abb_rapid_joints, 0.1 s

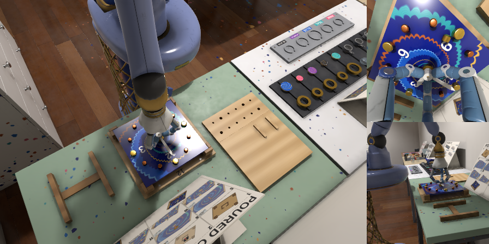R joints 31 33 5 122 -6 25 -26, 407 -167 62, 0 0 -100, 100 10 0, 17, tips 0 -17 131, 14 8 132, -15 7 132. Torso joints 586. Base. Camera 721 -294 715, -41 29 -86, 55 83 1
MoveAbsJ [30.5,32.9,5.5,121.8,-6.5,25.4,-25.5], vmax, fine, tool0;
g_MoveTo 17.3;
Set_thumb [0.0,-16.9,130.9];
Set_index [14.2,8.2,131.5];
Set_middle [-14.8,7.4,131.6];
Set_torso [586.4];
Set_base [0.0,0.0,0.0];

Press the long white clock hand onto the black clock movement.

g_MoveTo 27.2;
Set_thumb [0.0,-21.6,131.4];
Set_index [18.6,10.9,131.5];
Set_middle [-18.3,10.2,132.0];
Set_base [-0.1,0.0,0.0];
